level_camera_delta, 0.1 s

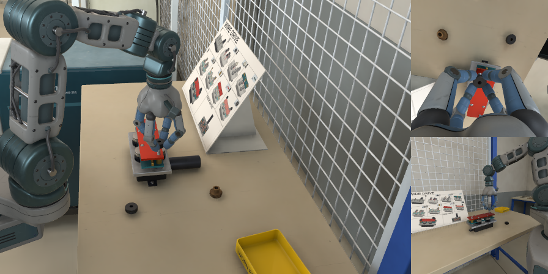R -81 639 956, 0 100 0, -94 0 35, 23, tips 0 -21 157, 21 0 157, 0 22 157, -21 0 157. Base. Camera 773, 3 54 84, 100 -6 0

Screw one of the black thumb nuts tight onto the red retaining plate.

R500501500500500500485t500513493i479500489m500479489r521500489 B500500500
